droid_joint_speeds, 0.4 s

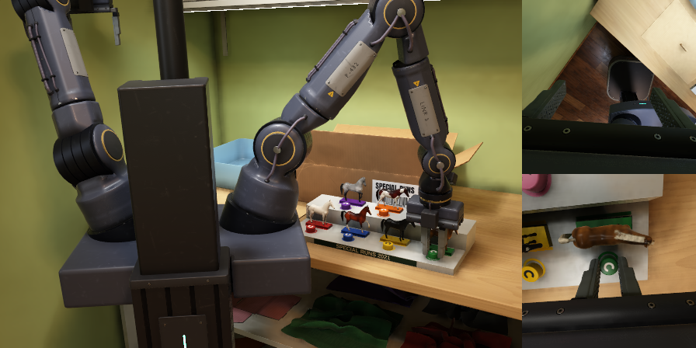R joints 106 21 14 121 6 15 -63, 55 -531 36, 8 -6 -100, -60 -80 0, 23. L joints -12 19 1 50 -22 113 5, 457 264 504, 0 0 -100, 0 -100 0, 110. Torso joints 565. Base. Camera -997 -123 565, 95 -3 -30, -4 -100 -4

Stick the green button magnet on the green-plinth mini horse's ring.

[-0.01, 0.02, -0.01, -0.01, 0.00, -0.02, 0.00, 0.82, 0.00, 0.00, 0.00, 0.00, 0.00, 0.00, 0.00, 0.00, 0.000, 0.000, 0.000, 0.000]
